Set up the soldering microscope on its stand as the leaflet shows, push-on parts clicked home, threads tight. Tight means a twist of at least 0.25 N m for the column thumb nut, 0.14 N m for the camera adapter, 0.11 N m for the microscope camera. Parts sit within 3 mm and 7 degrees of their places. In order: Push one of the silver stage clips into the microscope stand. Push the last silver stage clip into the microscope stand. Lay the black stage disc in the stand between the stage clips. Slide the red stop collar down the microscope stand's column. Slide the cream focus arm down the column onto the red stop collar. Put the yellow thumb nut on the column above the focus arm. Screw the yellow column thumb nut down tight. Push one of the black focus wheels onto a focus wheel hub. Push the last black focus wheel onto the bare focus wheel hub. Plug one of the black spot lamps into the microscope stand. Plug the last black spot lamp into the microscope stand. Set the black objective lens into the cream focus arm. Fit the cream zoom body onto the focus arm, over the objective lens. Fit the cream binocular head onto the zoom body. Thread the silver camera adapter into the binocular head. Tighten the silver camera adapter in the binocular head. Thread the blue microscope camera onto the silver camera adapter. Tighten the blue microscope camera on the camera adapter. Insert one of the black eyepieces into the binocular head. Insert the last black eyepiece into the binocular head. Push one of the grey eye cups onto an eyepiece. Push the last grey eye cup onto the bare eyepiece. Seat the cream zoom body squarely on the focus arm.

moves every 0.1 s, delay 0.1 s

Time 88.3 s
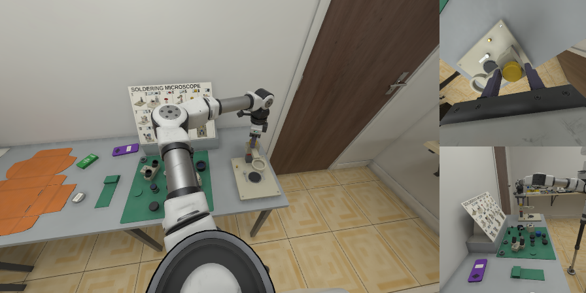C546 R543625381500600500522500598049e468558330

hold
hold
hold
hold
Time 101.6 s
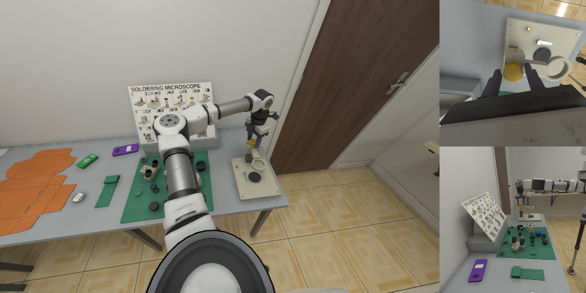C546 R543625381500600500557500418049e466566331

R500500500500444500500
R500500500500443500500e500499500
R500500500500443500500
R500500500500443500500
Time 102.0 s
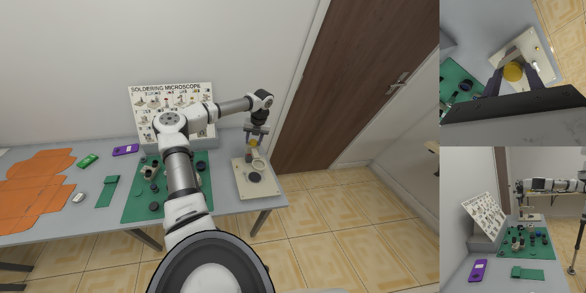C546 R543625381501600500599499487049e467564331

R500500500500443501500
R500500500500443500500
R500500500500443500500
R499500500500443500500
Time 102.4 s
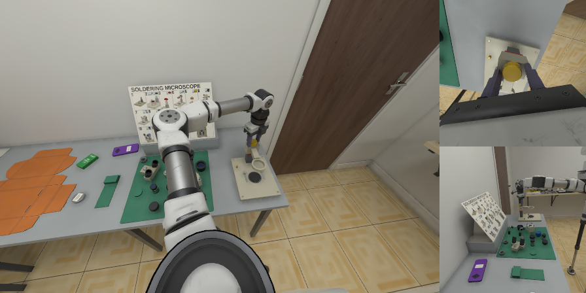C546 R542625381501600500577499564049e467562331

R500500500500446500500
R500500500500455500500
R500500500500467501500
R500500500500482500500
